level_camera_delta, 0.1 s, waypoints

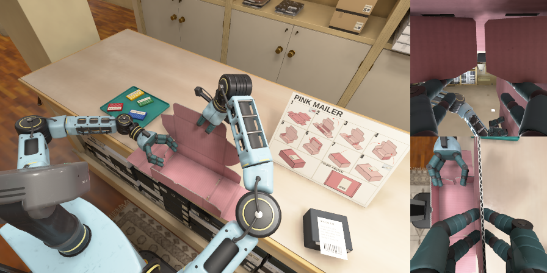R 15 544 529, -31 91 27, 55 -7 83, 0, tips 19 -4 129, 19 9 129, -19 10 130, -19 -3 129. L -134 710 525, 83 23 -51, 53 -1 85, 69, tips 18 43 131, 19 -42 131, -19 -43 131, -19 42 131. Base. Camera 1701, 2 75 66, 100 -2 0

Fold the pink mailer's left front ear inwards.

R510502518499500501500t500516491i500472482m500472481r500526482 L500508500500500498507t501502500i500496500m500500500r500500500 B500501500
